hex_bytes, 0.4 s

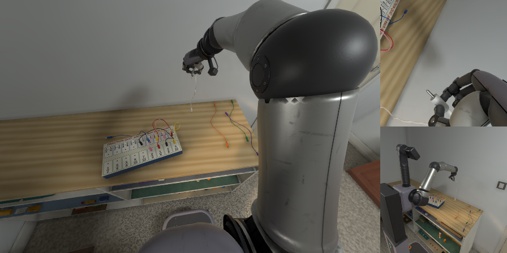R 12 283 504, 12 91 40, -96 0 29, 1, tips 15 29 89, 16 47 91, 6 38 53, -8 36 47. Base. Head -8 52. Camera 674, 0 79 61, 100 0 0

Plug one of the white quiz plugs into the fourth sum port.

807804805800800800FE2800800800800800800800800800800800800800800800800800
